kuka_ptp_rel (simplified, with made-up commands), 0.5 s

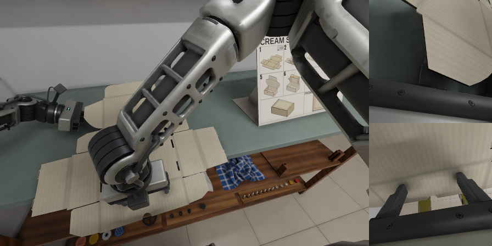R joints 120 -4 -117 119 -82 55 -68, 282 41 -1, 14 1 -99, 5 -100 0, 90. L joints 83 41 -103 55 -17 64 -97, 580 177 21, 12 -88 -47, -99 -13 0, 0. Torso joints 343. Base. Camera 121 -19 363, 72 -17 -67, -23 -97 0

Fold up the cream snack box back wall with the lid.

R: PTP_REL {A1 10.39, A2 -6.52, A3 -2.05, A4 5.24, A5 -19.57, A6 3.42, A7 20.96}
R: GRIP(90.1)
L: PTP_REL {A1 0.28, A2 -0.82, A3 0.25, A4 1.15, A5 -0.78, A6 0.36, A7 0.34}
